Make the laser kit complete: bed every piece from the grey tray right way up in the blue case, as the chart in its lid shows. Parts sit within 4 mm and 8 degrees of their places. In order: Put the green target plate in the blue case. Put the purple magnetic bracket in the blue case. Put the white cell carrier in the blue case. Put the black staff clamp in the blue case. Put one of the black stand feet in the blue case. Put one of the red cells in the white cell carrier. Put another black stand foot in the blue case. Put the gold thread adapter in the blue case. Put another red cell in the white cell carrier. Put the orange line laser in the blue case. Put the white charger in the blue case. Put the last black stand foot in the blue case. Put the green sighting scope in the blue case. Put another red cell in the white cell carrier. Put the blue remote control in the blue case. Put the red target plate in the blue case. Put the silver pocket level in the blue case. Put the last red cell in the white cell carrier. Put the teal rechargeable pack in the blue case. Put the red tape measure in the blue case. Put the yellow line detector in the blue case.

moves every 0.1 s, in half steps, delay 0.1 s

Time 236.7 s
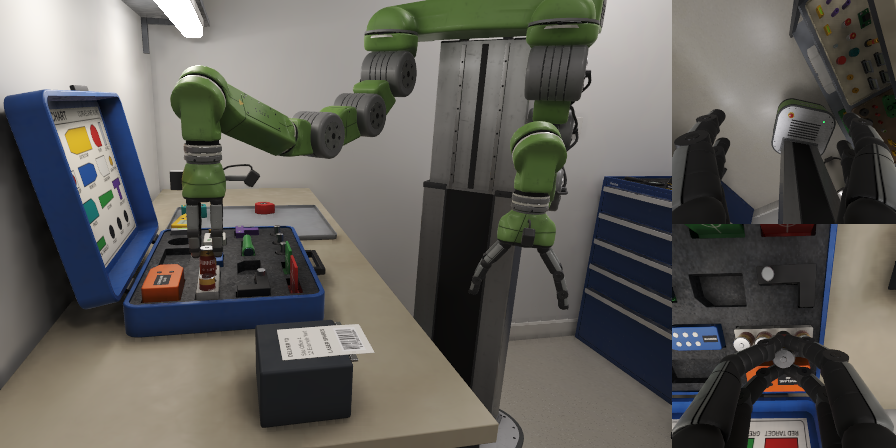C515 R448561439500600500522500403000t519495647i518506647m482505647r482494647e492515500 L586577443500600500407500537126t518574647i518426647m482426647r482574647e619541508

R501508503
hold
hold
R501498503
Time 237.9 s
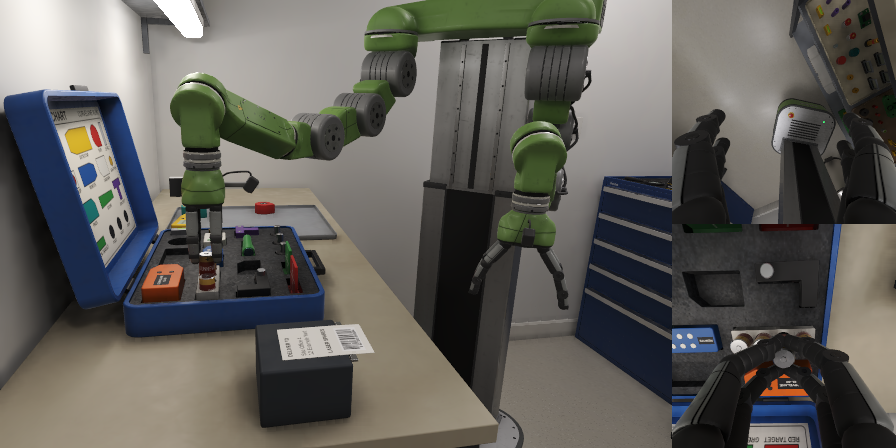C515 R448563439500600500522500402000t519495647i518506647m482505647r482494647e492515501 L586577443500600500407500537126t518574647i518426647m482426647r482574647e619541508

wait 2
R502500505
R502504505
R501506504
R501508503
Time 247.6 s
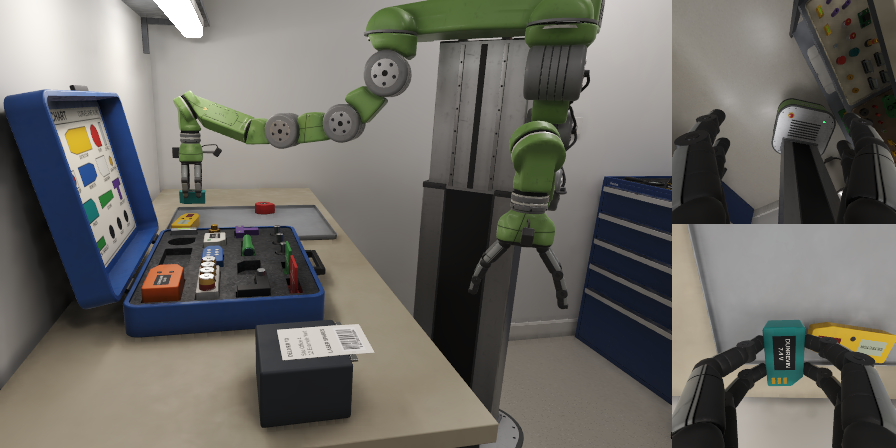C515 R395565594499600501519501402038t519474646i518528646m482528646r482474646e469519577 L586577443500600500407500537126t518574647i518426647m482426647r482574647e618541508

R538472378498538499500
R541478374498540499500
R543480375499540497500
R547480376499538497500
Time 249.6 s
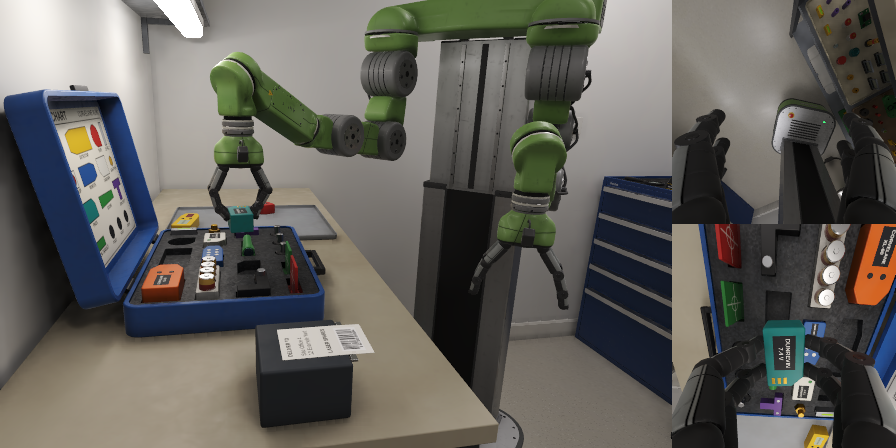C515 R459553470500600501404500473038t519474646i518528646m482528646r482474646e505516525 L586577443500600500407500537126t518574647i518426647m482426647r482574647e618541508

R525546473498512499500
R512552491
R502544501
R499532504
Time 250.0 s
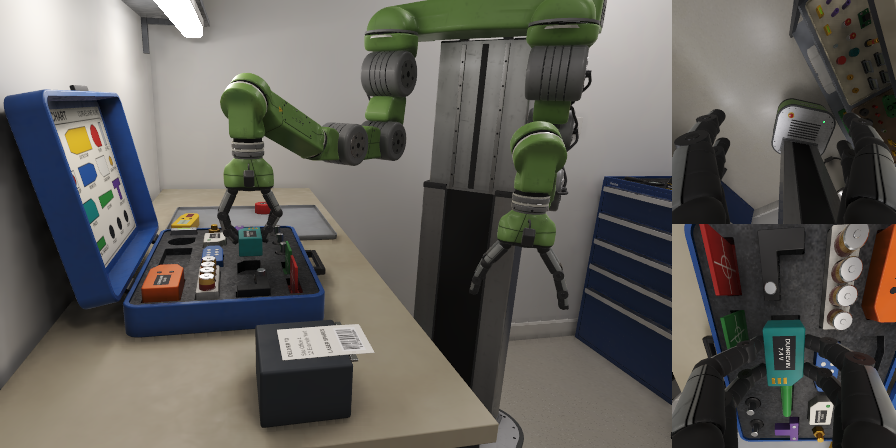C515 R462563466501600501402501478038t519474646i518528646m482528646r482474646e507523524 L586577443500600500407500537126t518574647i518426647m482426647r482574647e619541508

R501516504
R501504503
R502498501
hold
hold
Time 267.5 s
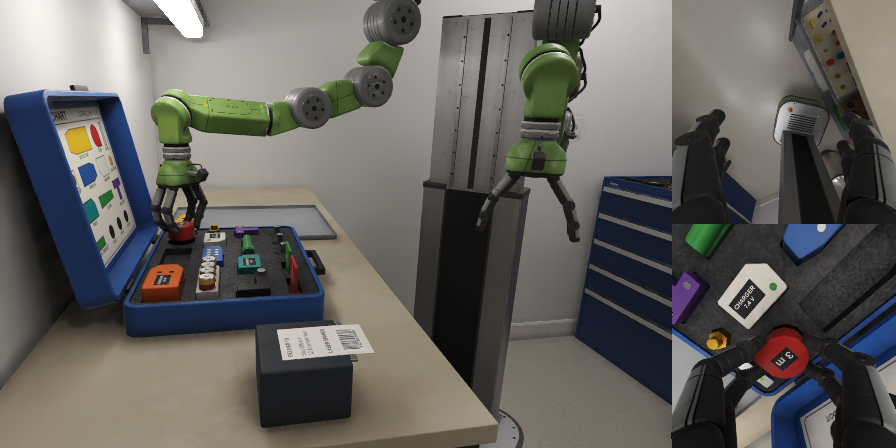C515 R415568506500600500448500414039t519473646i518528646m482530646r482471646e485501538 L586547443500600500407500537126t518574647i518426647m482426647r482574647e619511508

hold
hold
Rt499510497i501486497m501484496r501517495
hold
hold
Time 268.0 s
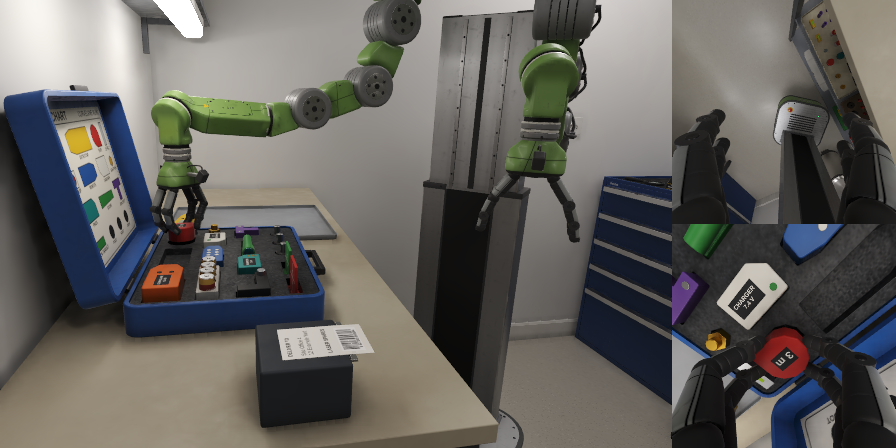C515 R415569506500600500448500414040t519473646i518528646m482530646r482471646e485502538 L586547443500600500407500537126t518574647i518426647m482426647r482574647e619511508

R503498499
R503500499
R503502499
R502504501
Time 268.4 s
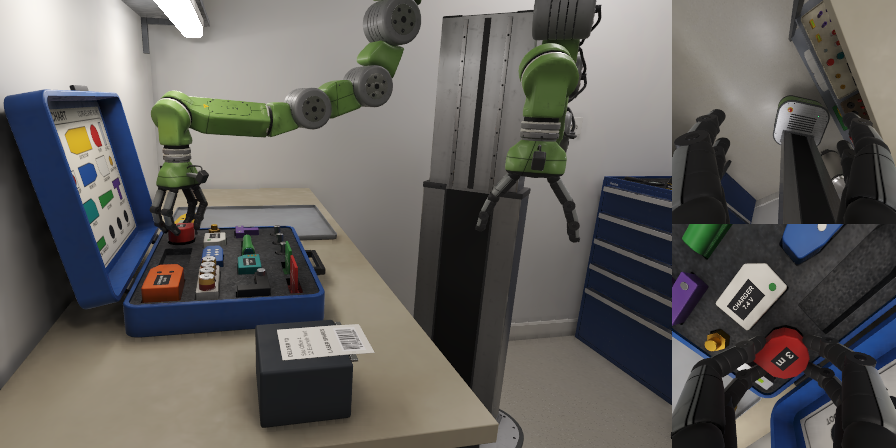C515 R415569506500600500448501414040t519473646i518529646m482530646r482471646e485502538 L586547443500600500407500537126t518574647i518426647m482426647r482574647e619511508

R502506501
R502506501
R502506501
R504506501
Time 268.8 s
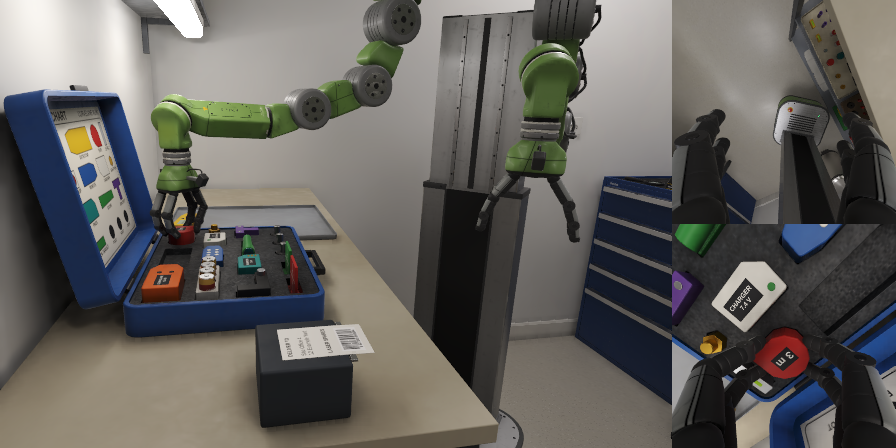C515 R415571505500600500448501414040t519473646i518529646m482530646r482471646e485502538 L586547443500600500407500537126t518574647i518426647m482426647r482574647e619511508

R504504501
R502506501
R502506501
R502506501
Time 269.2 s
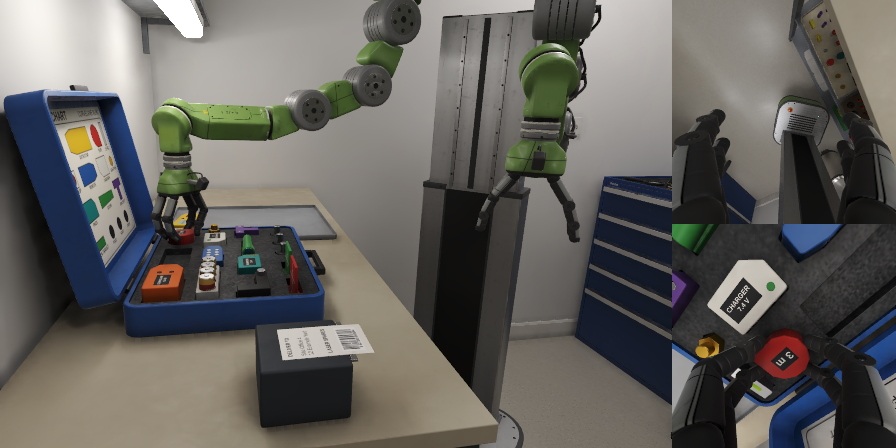C515 R415573506500600500448501414040t519473646i518529646m482530646r482471646e485503538 L586547443500600500407500537126t518574647i518426647m482426647r482574647e619511508

R504504501
hold
hold
hold
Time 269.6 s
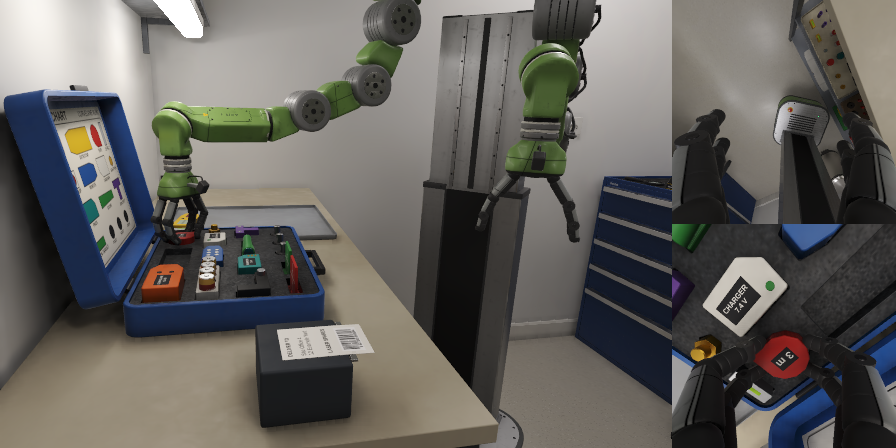C515 R415574506500600500448501414040t519473646i518529646m482530646r482471646e485503538 L586547443500600500407500537126t518574647i518426647m482426647r482574647e619511508

R502500501t500505499i501493498m501491498r501509498
R502502501t500499500i500499500m500499500r500501500
R502498501i500501500m500501500r500499500
R504496501t500499500i500502500m500502500r500499500
R504496501t500498500i500502500m500502500r500498500
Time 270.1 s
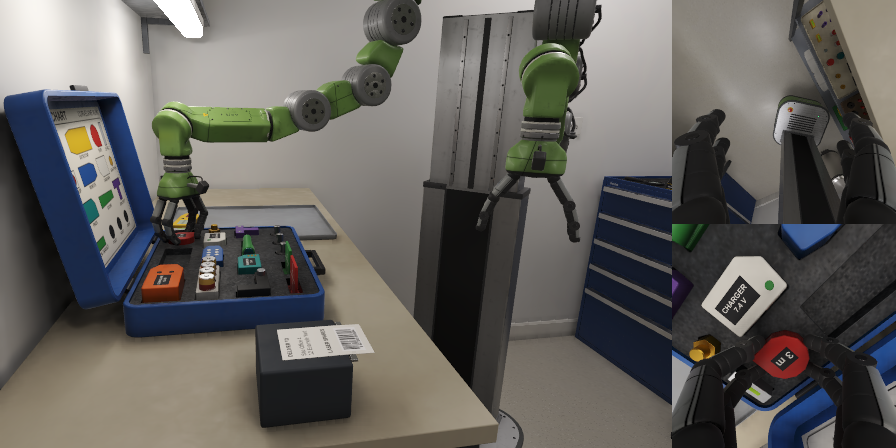C515 R415575506500600500448500414043t519471646i518530646m482532646r482469646e485503538 L586547443500600500407500537126t518574647i518426647m482426647r482574647e619511508

R502492501t500497500i500503500m500502500r500498500
R502482501t500492500i500506500m500506500r500493500
R501470503m500505500r500494500
R500458517500506500500m500502500r500496500
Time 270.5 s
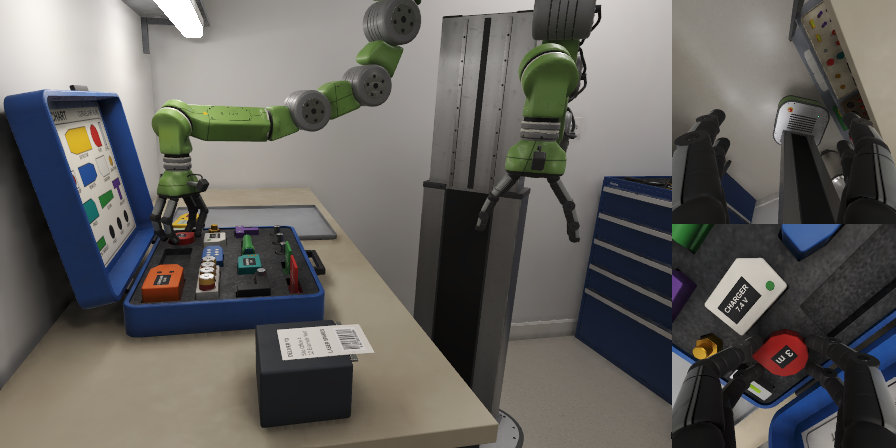C515 R415572506500600500448500414052t519466646i518534646m482536646r482465647e485502538 L586547443500600500407500537126t518574647i518426647m482426647r482574647e619511508

R495448537500516500500r500499500
R491454567500528500500
R483466594501538498500
R477486617501548498500
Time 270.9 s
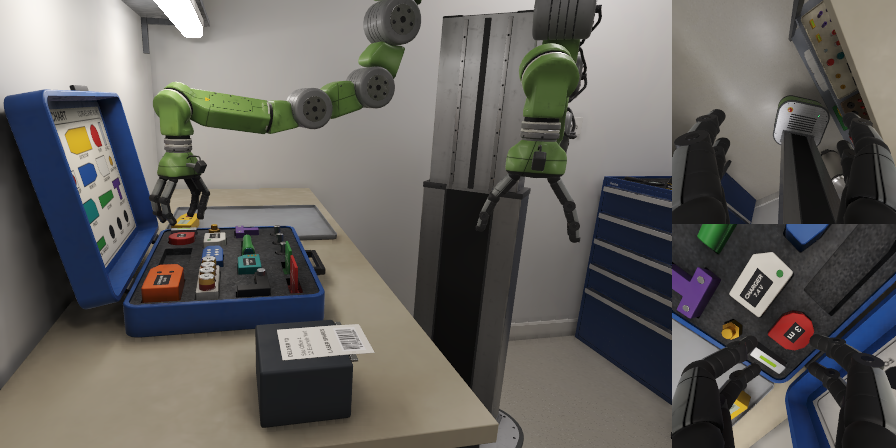C515 R413563516500600500436500424058t519463646i518537646m482537646r482463646e485502545 L586547443500600500407500537126t518574647i518426647m482426647r482574647e619511508

R470504631501554498500
R465518634501554498500
R461522631502554501500
R462528624502554501500
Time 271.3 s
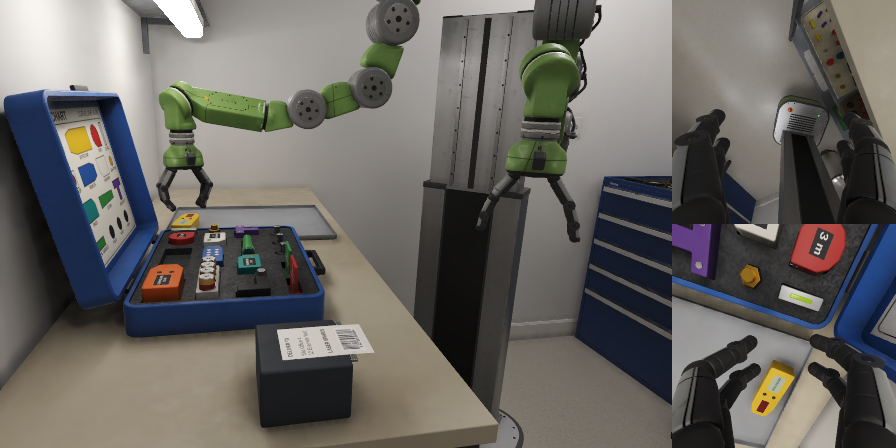C515 R406564544501600500411501455058t519463646i518537646m482537646r482463646e481502556 L586547443500600500407500537126t518574647i518426647m482426647r482574647e619511508

R464530619502550501500
R472532596501540503500
R479532569501528503500
R490526539501516503500
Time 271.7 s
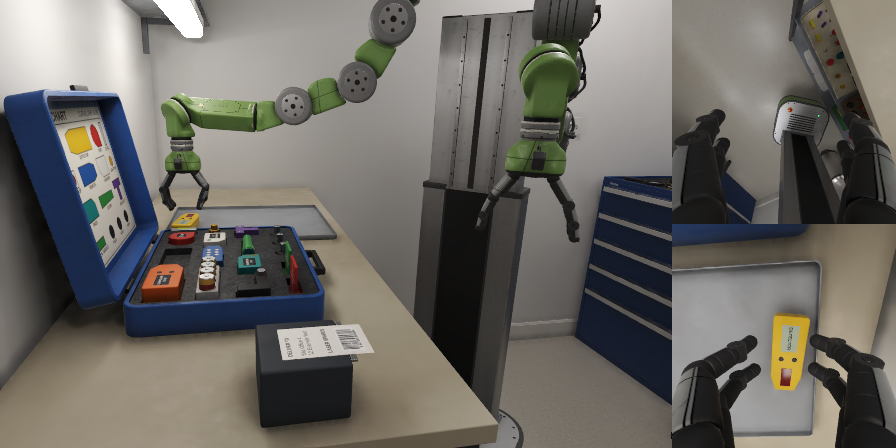C515 R398572568501600500401501488058t519463646i518537646m482537646r482463646e473500565 L586547443500600500407500537126t518574647i518426647m482426647r482574647e618511508

R496518516501506503500
R501510503
R503502499
hold
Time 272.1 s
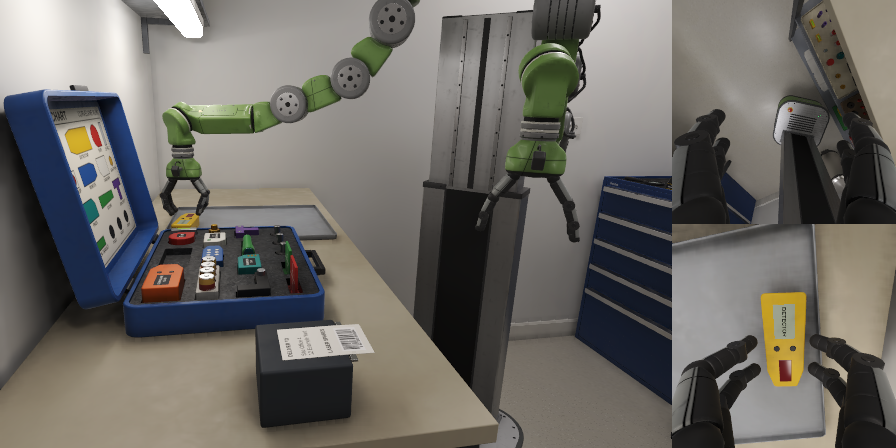C515 R397576571501600500400501492058t519463646i518537646m482537646r482463646e472500566 L586547443500600500407500537126t518574647i518426647m482426647r482574647e618511508

hold
R503502499t500497500i500503500m500503500r500497500
R503508499
R503518497
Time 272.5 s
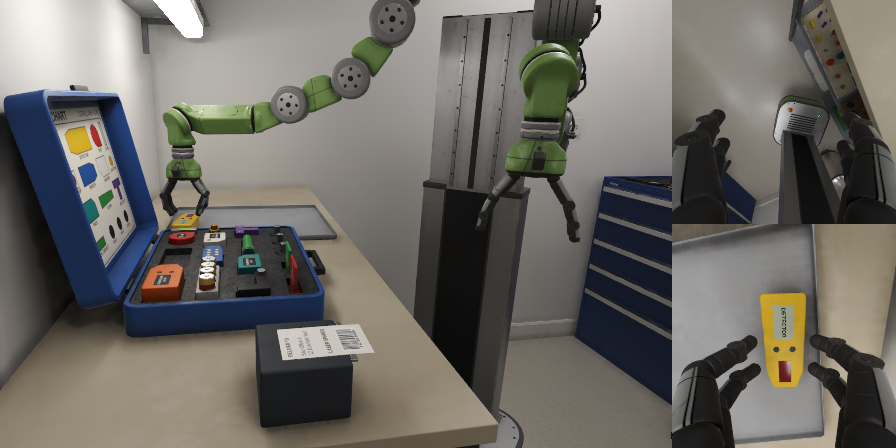C515 R397576571501600500400501492060t519462646i518538646m482538646r482462646e472500566 L586547443500600500407500537126t518574647i518426647m482426647r482574647e618511508

R501524496r500499500
R503522499
R502516501
hold
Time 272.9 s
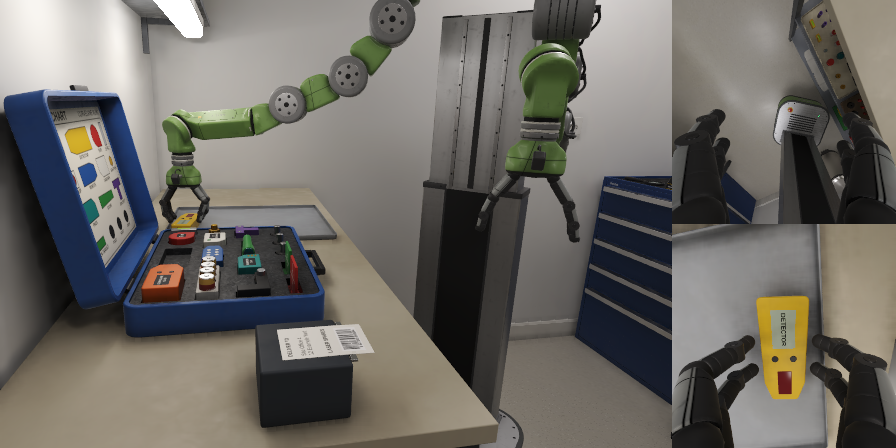C515 R397581571501600500400501492063t519460646i518539646m482539646r482461646e471500566 L586547443500600500407500537126t518574647i518426647m482426647r482574647e618511508

R504500501
R504498501
hold
hold
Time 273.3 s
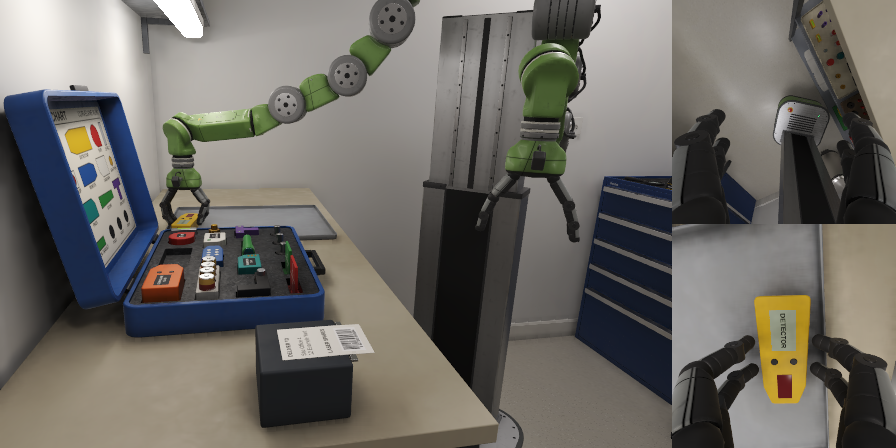C515 R397582571501600500400501492063t519460646i518539646m482539646r482461646e471500566 L586547443500600500407500537126t518574647i518426647m482426647r482574647e618511508

Rt500505500i500495500m500495500r500505500
hold
Rt500505500r500505500
Rt500505500i500495500m500495500r500505500
Rt500505500i500495500m500495500r500505500
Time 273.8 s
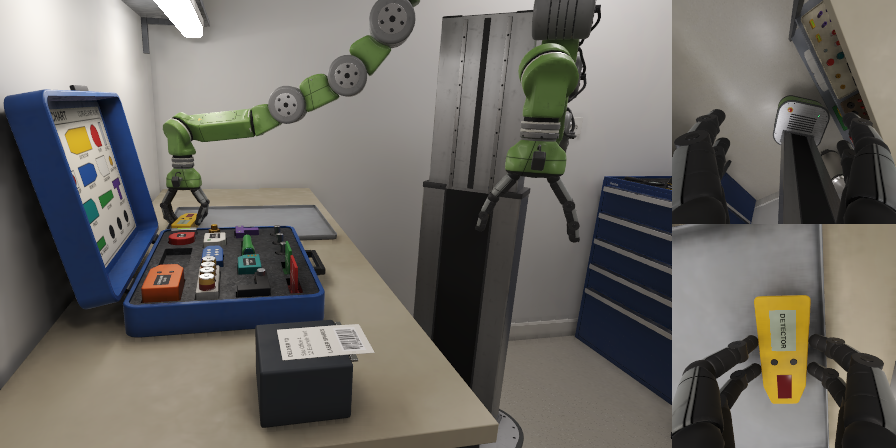C515 R397582571501600500400501492052t519466647i518534646m482534646r482466647e471500566 L586547443500600500407500537126t518574647i518426647m482426647r482574647e618511508

Rt500501500r500505500
Rt500504499i500494499m500493499r500507499
Rt500513497i500482496m500482496r500518496
Rt500521494i500471491m500471491r500529491
Rt500522494i500470490m500470490r500531490
R502492501
R502482501
R504466495500496500500
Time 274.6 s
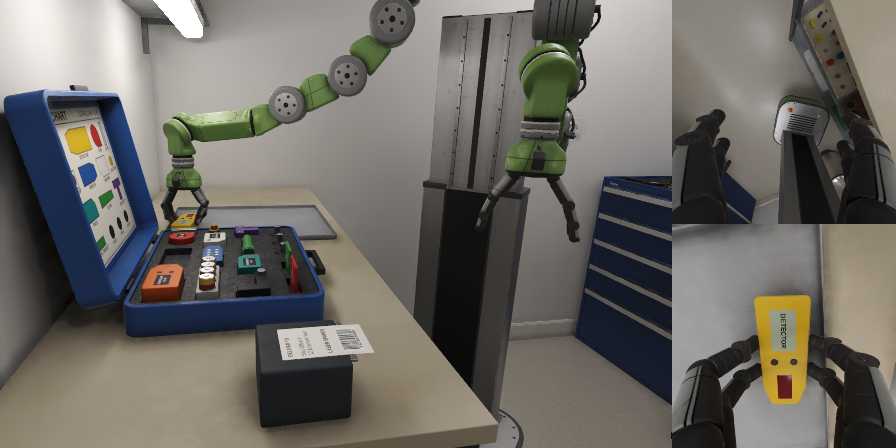C515 R396582571501600500400501492048t519468646i518532646m482532646r482468646e471500566 L586547443500600500407500537126t518574647i518426647m482426647r482574647e618511508

R509452488500488500500
R515442476500474500500
R523438459500458500500
R530442441500440500500
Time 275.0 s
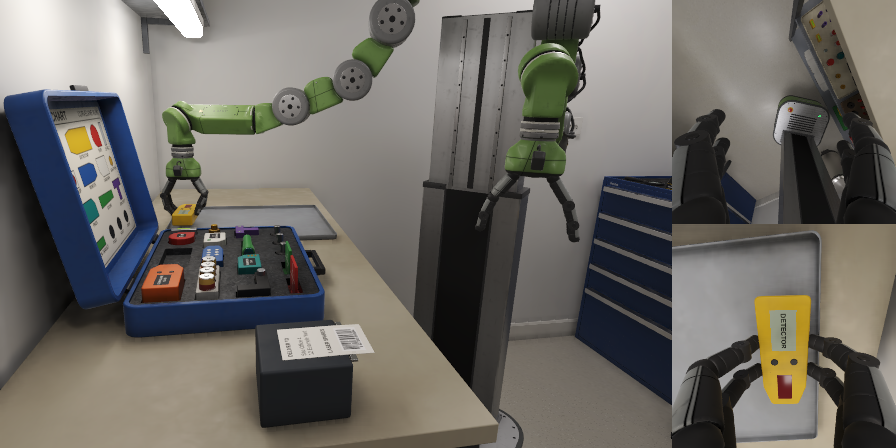C515 R398571567500600500402500478048t519468646i518532646m482532646r482468646e476502563 L586547443500600500407500537126t518574647i518426647m482426647r482574647e618511508

R535452427501424498500
R538458418501416498500
R539460414501412498500
R541466415501412498500
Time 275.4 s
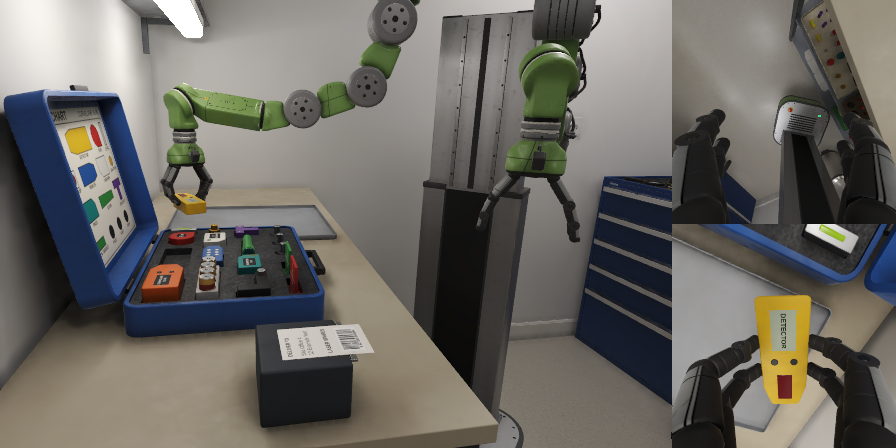C515 R405561551500600501430500428048t519468646i518532646m482532646r482468646e484502556 L586547443500600500407500537126t518574647i518426647m482426647r482574647e618511508

R539474416500412500500
R537482415498412499500
R533490414499412497500
R529494413501414498500
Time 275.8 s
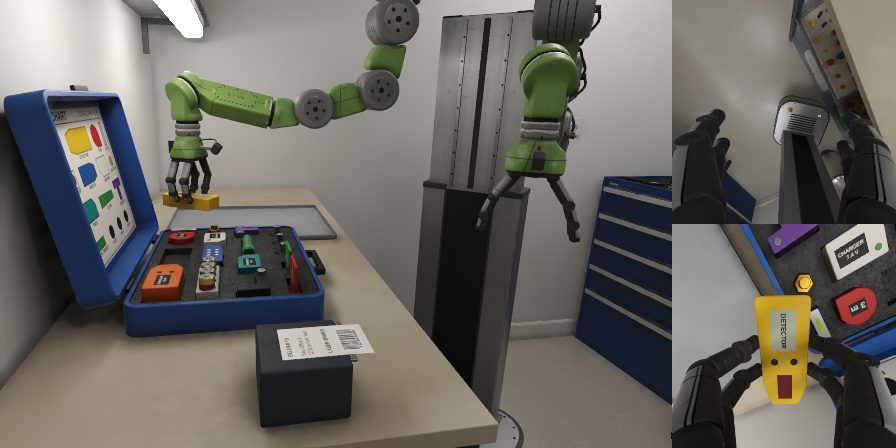C515 R413557532499600500490500400048t519468646i518532646m482532646r482468646e489501549 L586547443500600500407500537126t518574647i518426647m482426647r482574647e619511508

R525496413500414500500
R520496414500414500500
R517498412500414500500
R515498410498412499500
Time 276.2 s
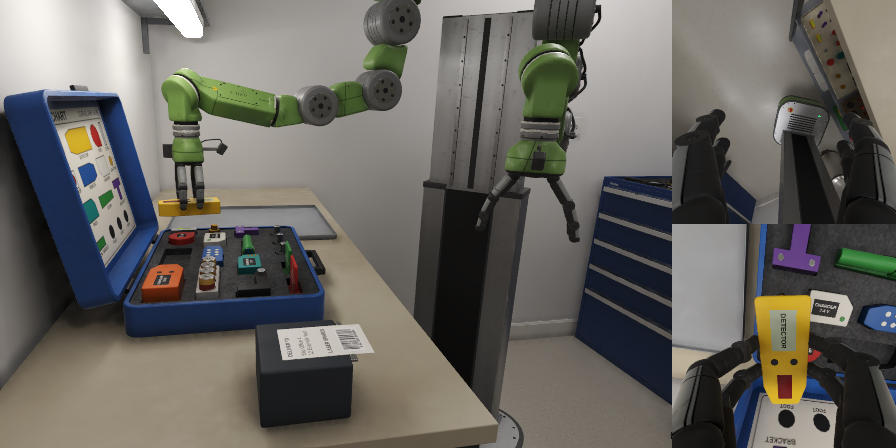C515 R418557512500600501554501416048t519468646i518532646m482532646r482468646e489499541 L586547443500600500407500537126t518574647i518426647m482426647r482574647e618511508

R513498411498412499500
R510500412498414499500
R511502410497414501500
R511506417497420501500
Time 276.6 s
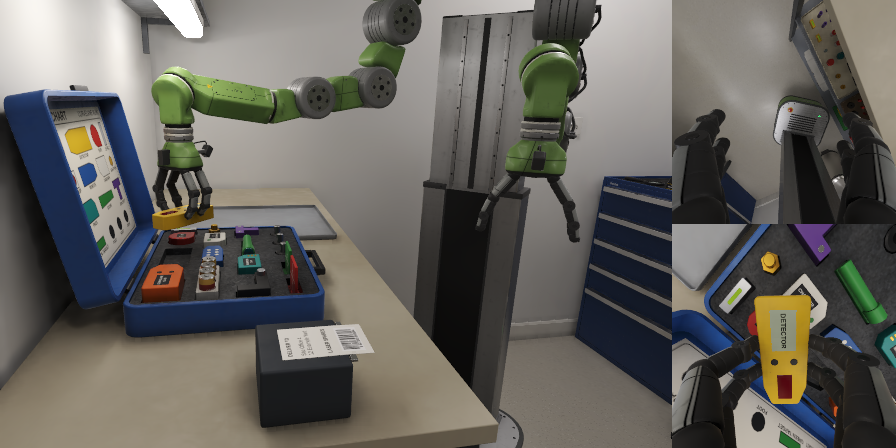C515 R420558492500600501595500467048t519468646i518532646m482532646r482468646e486494531 L586547443500600500407500537126t518574647i518426647m482426647r482574647e619511508

R509514427499430502500
R507522445499446502500
R507528464497462501500
R504528482497480501500
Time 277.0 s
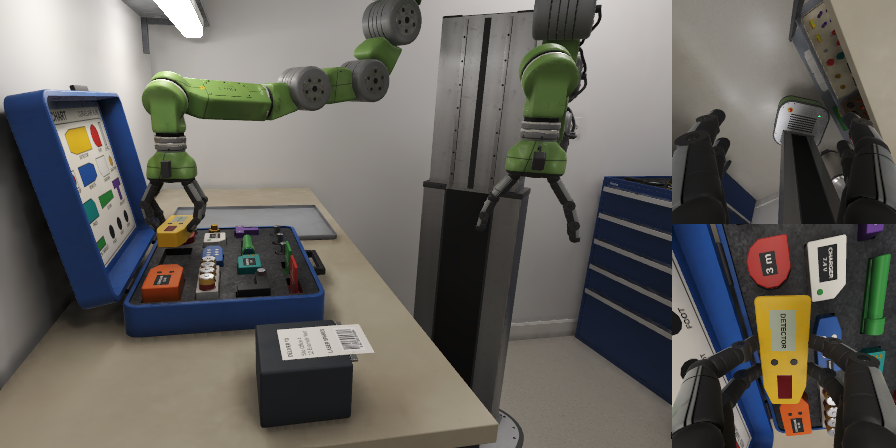C515 R421562477500600501599500516048t519468646i518532646m482532646r482468646e483490523 L586547443500600500407500537126t518574647i518426647m482426647r482574647e619511508

R502522494
R502514501
R501504503499500502500
hold
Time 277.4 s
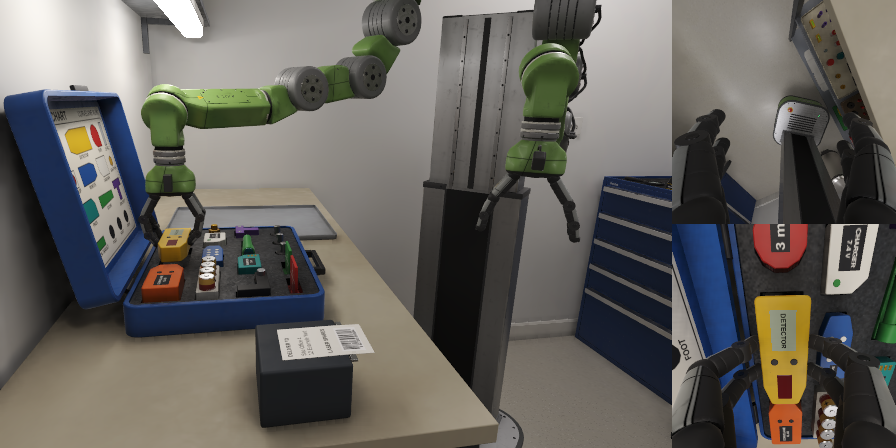C515 R421567476500600500598500521048t519468646i518532646m482532646r482468646e483491522 L586547443500600500407500537126t518574647i518426647m482426647r482574647e619511508

hold
R501500504
R500506506
R502508505498498499500
